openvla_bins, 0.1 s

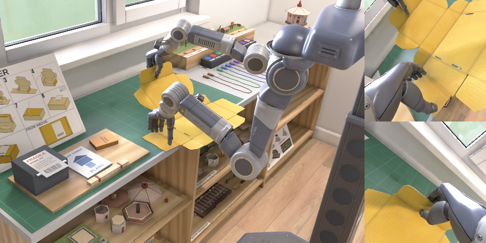R -113 -192 1679, -5 87 49, -79 -34 52, 0, tips 15 38 124, 21 52 125, 4 51 125, -13 51 121, -27 53 109. L -63 48 1469, -5 88 47, 41 45 -79, 80, tips 15 1 124, 21 -94 125, 4 -94 125, -12 -94 122, -27 -92 108. Base. Camera 1572, 6 -86 -50

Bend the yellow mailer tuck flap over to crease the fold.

129 128 129 128 128 128 0 128 128 128 128 128 128 128 128 128 128 128 128 128 128 128 128 128 128 128 128 128 212 128 128 128 128 128 128 128 128 128 128 128 128 128 128 128 128 128 128
